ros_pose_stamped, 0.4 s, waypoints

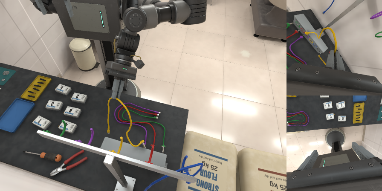R 314 -43 466, 0 0 -100, 0 -100 0, 110. L 613 266 337, 78 -11 -62, 34 -76 56, 5. Base. Camera 953 410 879, -55 -6 -83, -14 99 2
right_pose: {position: {x: 0.3138, y: -0.0426, z: 0.4661}, orientation: {x: 1.000, y: 0.000, z: 0.000, w: 0.000}}
right_gripper: {position: 0.1100}
left_pose: {position: {x: 0.6127, y: 0.2660, z: 0.3370}, orientation: {x: 0.852, y: 0.288, z: 0.391, w: 0.198}}
left_gripper: {position: 0.0051}
base: {forward: 0.0000, left: 0.0000, turn_left: 0.000}

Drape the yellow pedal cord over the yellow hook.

right_pose: {position: {x: 0.3141, y: -0.0427, z: 0.4659}, orientation: {x: 1.000, y: 0.000, z: 0.000, w: 0.000}}
left_pose: {position: {x: 0.6623, y: 0.2825, z: 0.3940}, orientation: {x: 0.766, y: 0.370, z: 0.435, w: 0.294}}
left_gripper: {position: 0.0002}
